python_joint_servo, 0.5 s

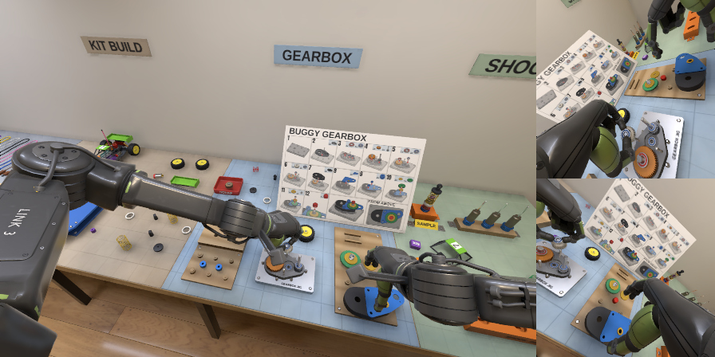R joints 89 52 -112 136 35 -76 96, 390 -164 117, -1 0 -100, 100 1 -1, 84, tips 15 -3 125, 24 96 125, 6 97 125, -10 40 66, -21 39 60. L joints 90 36 -116 112 -141 37 -118, 459 43 87, 5 -6 -100, -74 67 -8, 4, tips 18 -33 106, 18 -60 108, 7 -45 62, -10 -43 56, -22 -42 51. Torso joints 448. Base. Camera 106 17 626, 74 16 -65, 21 -98 0
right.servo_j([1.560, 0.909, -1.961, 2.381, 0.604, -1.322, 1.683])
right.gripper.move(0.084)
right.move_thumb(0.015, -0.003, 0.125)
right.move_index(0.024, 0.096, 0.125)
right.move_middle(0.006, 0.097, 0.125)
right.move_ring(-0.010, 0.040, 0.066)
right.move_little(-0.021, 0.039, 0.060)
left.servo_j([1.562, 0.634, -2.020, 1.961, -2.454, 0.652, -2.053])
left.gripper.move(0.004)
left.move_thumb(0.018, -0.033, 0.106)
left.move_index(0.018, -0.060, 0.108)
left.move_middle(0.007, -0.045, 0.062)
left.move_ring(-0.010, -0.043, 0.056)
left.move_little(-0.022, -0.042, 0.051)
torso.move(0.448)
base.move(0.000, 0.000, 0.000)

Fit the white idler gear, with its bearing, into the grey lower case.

right.move_index(0.024, 0.097, 0.125)
right.move_ring(-0.010, 0.039, 0.065)
left.servo_j([1.533, 0.602, -2.032, 1.925, -2.466, 0.593, -2.097])
left.gripper.move(0.000)
left.move_thumb(0.018, -0.039, 0.103)
left.move_index(0.019, -0.055, 0.106)
left.move_ring(-0.010, -0.042, 0.056)
left.move_little(-0.022, -0.041, 0.052)
